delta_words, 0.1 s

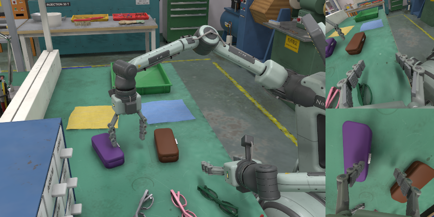R -117 548 864, -1 100 0, 89 1 45, 87. L 168 543 725, -23 44 87, 97 0 25, 90. Camera 599, 0 45 89, 100 0 0

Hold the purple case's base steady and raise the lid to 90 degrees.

R left 12 up 10 near 4 tipnear 1 ccw 1 tipleft 1 open 1 L right 0
